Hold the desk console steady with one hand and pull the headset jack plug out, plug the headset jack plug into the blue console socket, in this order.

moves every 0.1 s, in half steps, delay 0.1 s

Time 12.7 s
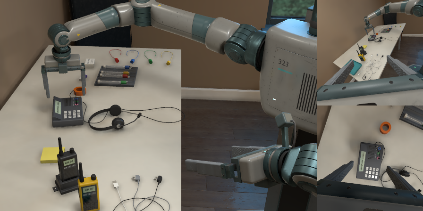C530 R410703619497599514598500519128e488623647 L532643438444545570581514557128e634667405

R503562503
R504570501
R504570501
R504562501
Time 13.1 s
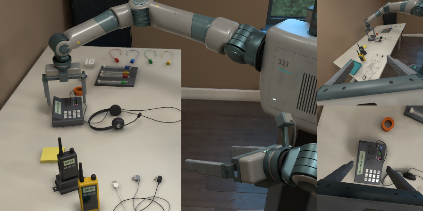C530 R410715619497599514598500519128e486622644 L532643438444545570581514557128e634667405

R504548501
R504532501
R504518501
hold
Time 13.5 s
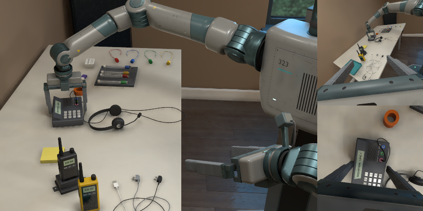C530 R410722619497599514598500519128e485622641 L532643438444545570581514557128e634667405

hold
R504496499
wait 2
R504496501500502500472
hold
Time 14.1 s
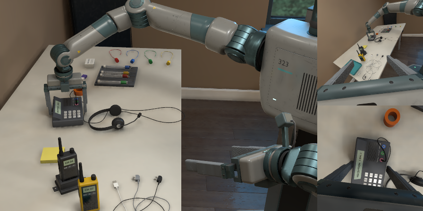C530 R410723619497599514598500519120e485622641 L532643438444545570581514557128e634667405

hold
hold
R504496501500500500500
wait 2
R502496494500494500500
R499494487500490500500
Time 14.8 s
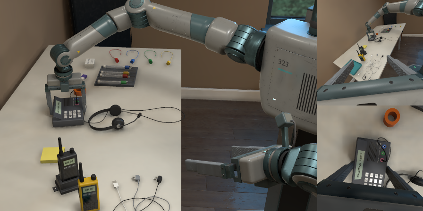C530 R410723619497599514598500519120e484622641 L532643438444545570581514557128e634667405

R497494474500482500500
R495494465500476500500
R496494457500470500500
R496494451500466500500e487490473
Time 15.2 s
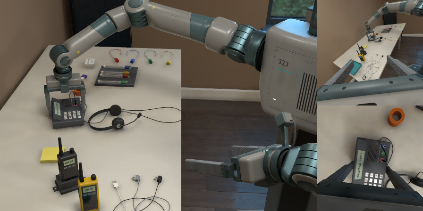C530 R409723615496599513596500529120e483620638 L532643439444545570581514557128e634667405

R499494448500464500500
R502494444500464500500
R506494443500464500500
R511494441500464500500
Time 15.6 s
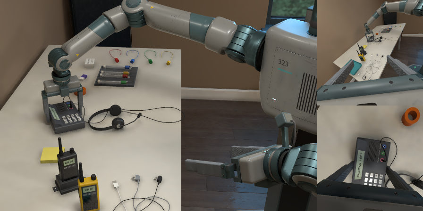C530 R408723606493599512588500547120e481619635 L532643438444545570581514557128e634667405

R516494436500462500500
R523494434500464500500
R534494427500464500500
R543494423500466500500
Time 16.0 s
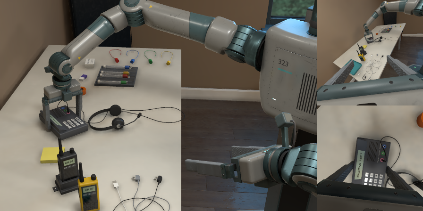C530 R411723596491599511576500565120e480617632 L532643438444545570581514557128e634667405

R554494422500470500500
R563496427500474500500e496488486
R568496430500480500500e497488489
R573496434500484500500e497488489
